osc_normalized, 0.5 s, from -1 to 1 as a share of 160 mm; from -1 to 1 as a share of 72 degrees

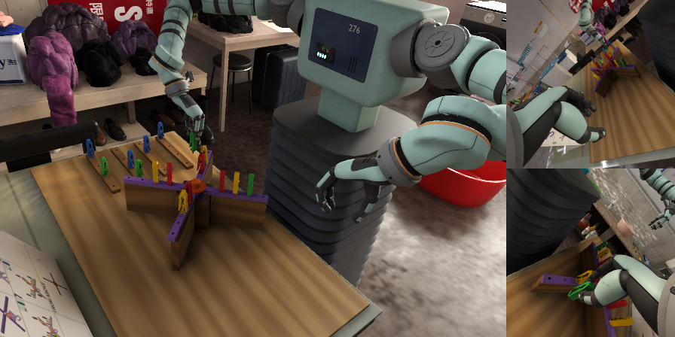R 353 -209 188, 1 1 -100, -14 99 1, 6, tips 13 26 104, 13 52 105, 6 38 53. L 417 336 341, 0 -1 -100, -34 94 0, 31, tips 12 -18 104, 18 -61 105, 4 -62 105. Base. Camera 831 577 703, -56 -62 -55, -78 62 9

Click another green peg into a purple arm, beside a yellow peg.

[-0.132, 0.114, -0.004, 0.004, -0.002, 0.419, 1.00, 0.000, 0.000, 0.000, 0.000, 0.000, 0.000, 0.000, 0.000, 0.000, 0.000, 0.000, 0.000, 0.000, 0.000, 0.000, 0.23, 0.000, 0.000, 0.000, 0.000, 0.000, 0.000, 0.000, 0.000, 0.000, 0.000, 0.000, 0.000]
